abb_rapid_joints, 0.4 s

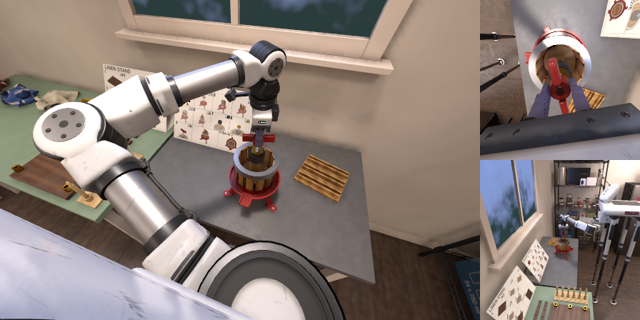R joints -76 106 77 116 70 94 31, 643 105 309, 0 0 -100, 96 28 0, 34. Torso joints 686. Base. Camera 242 25 693, 60 21 -77, 33 -94 0
MoveAbsJ [-75.8,106.2,77.1,115.9,69.5,93.9,31.2], vmax, fine, tool0;
g_MoveTo 33.7;
Set_torso [686.3];
Set_base [0.0,0.0,0.0];

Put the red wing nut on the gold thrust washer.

MoveAbsJ [-75.8,105.3,78.6,116.9,71.0,92.7,30.6], vmax, fine, tool0;
g_MoveTo 19.5;
